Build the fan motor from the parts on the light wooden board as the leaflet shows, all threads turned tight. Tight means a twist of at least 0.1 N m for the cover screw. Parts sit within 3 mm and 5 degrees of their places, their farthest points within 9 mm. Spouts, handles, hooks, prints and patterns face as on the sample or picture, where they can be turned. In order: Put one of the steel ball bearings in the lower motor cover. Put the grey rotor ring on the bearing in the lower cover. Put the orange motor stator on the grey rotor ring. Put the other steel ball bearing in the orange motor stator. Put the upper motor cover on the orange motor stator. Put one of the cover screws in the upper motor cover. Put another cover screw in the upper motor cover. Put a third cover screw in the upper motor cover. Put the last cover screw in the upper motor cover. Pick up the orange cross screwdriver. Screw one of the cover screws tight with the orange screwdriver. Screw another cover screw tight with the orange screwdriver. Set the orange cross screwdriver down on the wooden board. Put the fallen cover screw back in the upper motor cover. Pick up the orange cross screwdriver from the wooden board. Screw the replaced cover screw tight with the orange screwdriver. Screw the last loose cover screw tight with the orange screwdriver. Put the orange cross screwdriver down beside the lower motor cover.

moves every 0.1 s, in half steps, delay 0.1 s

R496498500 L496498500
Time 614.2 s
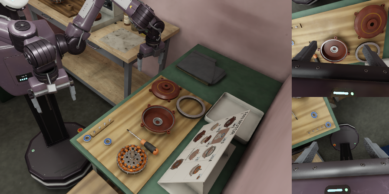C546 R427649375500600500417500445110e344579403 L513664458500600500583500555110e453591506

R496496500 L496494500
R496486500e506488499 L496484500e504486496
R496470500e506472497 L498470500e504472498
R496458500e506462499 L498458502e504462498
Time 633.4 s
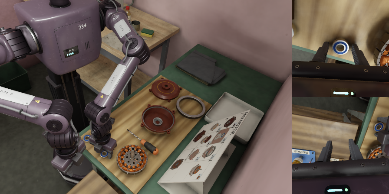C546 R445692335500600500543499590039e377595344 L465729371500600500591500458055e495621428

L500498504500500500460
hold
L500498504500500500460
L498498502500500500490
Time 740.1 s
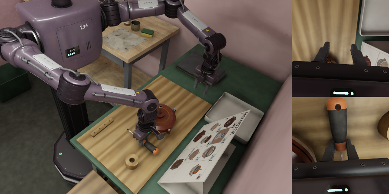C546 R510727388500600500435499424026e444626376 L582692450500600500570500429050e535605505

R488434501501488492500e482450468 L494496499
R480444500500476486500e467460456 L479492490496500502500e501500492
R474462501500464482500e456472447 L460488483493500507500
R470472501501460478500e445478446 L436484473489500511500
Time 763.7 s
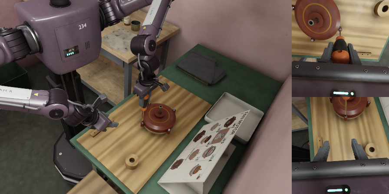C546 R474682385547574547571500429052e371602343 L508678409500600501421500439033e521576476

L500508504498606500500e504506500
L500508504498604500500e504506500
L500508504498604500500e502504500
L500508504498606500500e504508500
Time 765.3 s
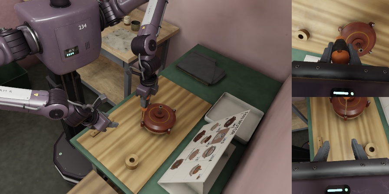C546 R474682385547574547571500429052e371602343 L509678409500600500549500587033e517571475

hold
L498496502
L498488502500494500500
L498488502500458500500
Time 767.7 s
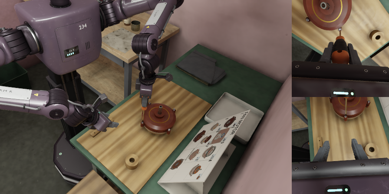C546 R474682385547574547571500429052e371602343 L508677409500600500513500401033e527585477

L500498500500396500500
L500500502500398500500e499504494
L500500502500406500500e495494495
L498508502500440500500
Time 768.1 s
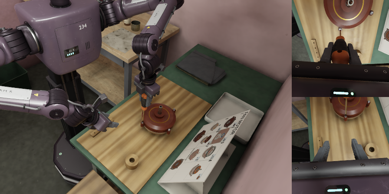C546 R475682385547574547571500429052e371602343 L508677408500600500579500439033e527584477

L498518502500486500500
L500514502500540500500
L498508502500582500500e493490495
L500508504498600500500e494492497
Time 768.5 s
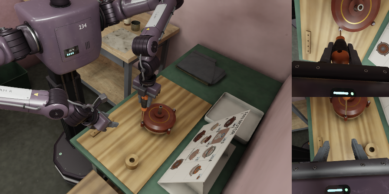C546 R474682385547574547571500429052e371602343 L508678408500600500576500435033e526584476

L500508504498604500500
L500508504498604500500
L496508504498604498500
L496508504498604498500e487484493
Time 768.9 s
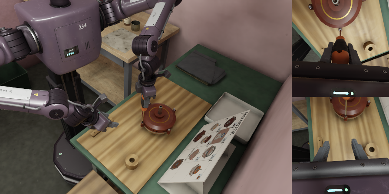C546 R474682385547574547571500429052e371602343 L508678409499600500519501402033e525582476

L500508504498606500500e485480492
L500508504498606500500
L500508502498604500500
L500508502498604500500e498502496
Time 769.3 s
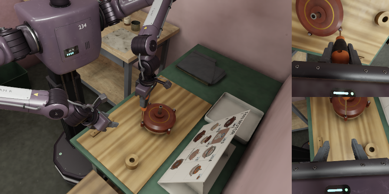C546 R474682385547574547571500429052e371602343 L508678409500600501436500423033e521576476

L500508502498604500500e500504498
L498508502498604500500e504506500
L498508502498604500500e506506499
L499508506496604500500e502502502
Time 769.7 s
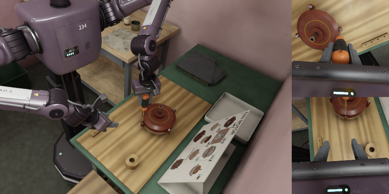C546 R474682385547574547571500429052e371602343 L508678409500600501400501490033e521576475

L500508502498606502500e506506503
L502508502498604502500
L500508502498604502500e500502498
L498508502498604500500e508512499
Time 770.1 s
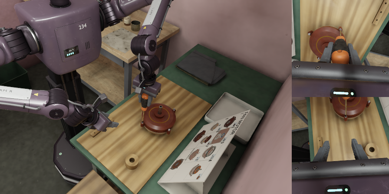C546 R474682385547574547571500429052e371602343 L508678409500600500423500563033e521575476

L498508502498598500500e508512497
L500508500500562502500
hold
L500508504498506502500
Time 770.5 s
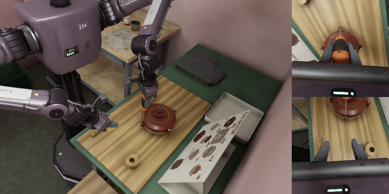C546 R474682385547574547571500429052e371602343 L509678409500600501467499594033e521576475

hold
hold
L498494504
L498480502500494500500
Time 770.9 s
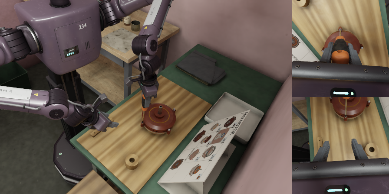C546 R474682385547574547571500429052e371602343 L509678409500600500468500595033e522576477

L498470500500456500500
L498474498500414500500
L502486496500394500500
L507494491500392500500
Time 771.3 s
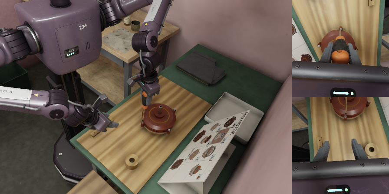C546 R474682385547574547571500429052e371602343 L509674409500600500438500579033e522576478

L511496487500392500500e504518483
L512496482500392500500e502516482
L514496480500392500500e504520479
L518496480500392500500e503520475
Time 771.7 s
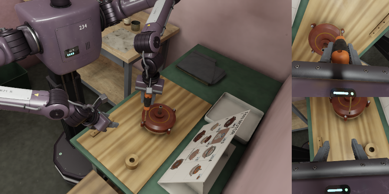C546 R475682385547574547571500429052e371602343 L511673405500600500400500497033e524582475

L522498481500392500500e495506478
L524498479500392498500e495504478
L526498481500392498500e495506478
L532498484500392500500e494502483
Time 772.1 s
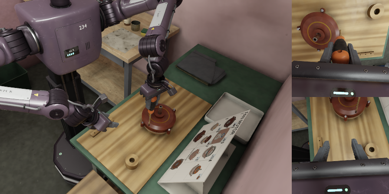C546 R475682385547574547571500429052e371602343 L517673400500600500435500424033e524583471

L537498486500392500500e498510486
L539498489500392500500e498508486
L538500496500392500500e501510490
L536498496500392498500e499508490
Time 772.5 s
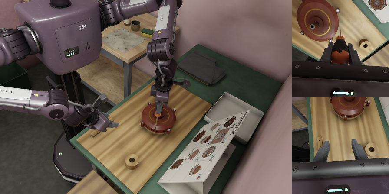C546 R475682385547574547571500429052e371602343 L525673396499600500513500401033e524584469

L534500500500392498500e499506490
L535500504500392500500e503510494
L533500508500392500500e502508496
L531500508500392500500e504512498
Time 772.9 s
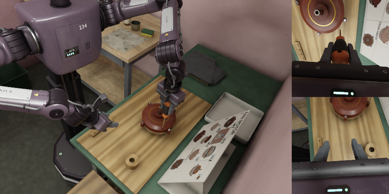C546 R474682385547574547571500429052e371602343 L533673396500600500582500443033e524586469

L529500509500392500500e502506498
L523500511500392500500e504508502
L519500512500392500500e502504500
L516502512500392500500e502506500
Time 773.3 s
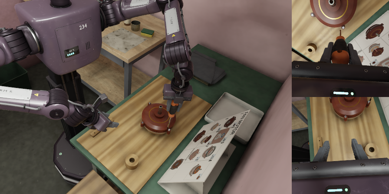C546 R475682385547574547571500429052e371602343 L539673398500600500597500522033e526587470

L509500509500392500500e504512500
L503500508500400500500e502508496
L501500506500438500500e499502494
L498498502500478500500
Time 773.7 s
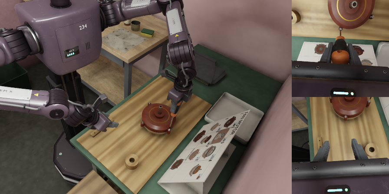C546 R475682385547574547571500429052e371602343 L542674399500600500555500583033e526588471

hold
L498498502
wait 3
L498498504
hold
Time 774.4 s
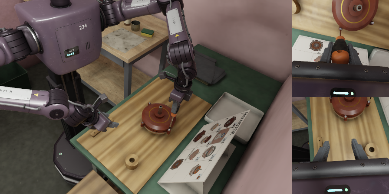C546 R475682385547574547571500429052e371602343 L542674399500600500552500586033e526588471

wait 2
L498504504
L498516504
L498520504
hold
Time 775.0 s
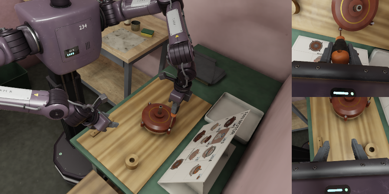C546 R475682385547574547571500429052e371602343 L542676400500600500552500585033e527589471

L500502502500520500500
L498502502500558500500
L494506503500584498500
L494508503500590498500
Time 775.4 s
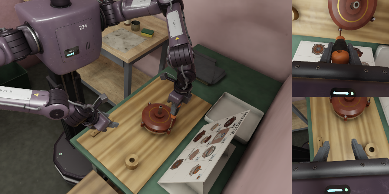C546 R475682385547574547571500429052e371602343 L542678400500600500574500567033e526588471

L498506502500590500500
L500506502500592502500
L498508500502592500500
L498510502500590500500
